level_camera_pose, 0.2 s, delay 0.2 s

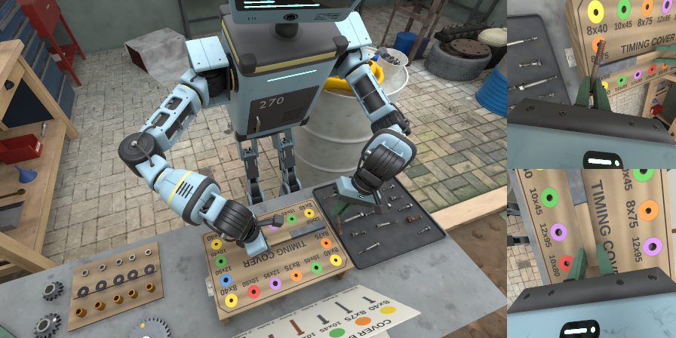R 18 703 304, 36 92 12, 33 -1 -94, 21. L 232 659 377, -35 93 -13, -94 -34 6, 9. Base. Camera 838, -2 77 64, 100 2 0
R504676326536592512533499406021 L558665344465593487406466506009 B500500500

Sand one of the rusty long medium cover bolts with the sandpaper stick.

R504676326536592512533499406000 L539669344461589478412456480000
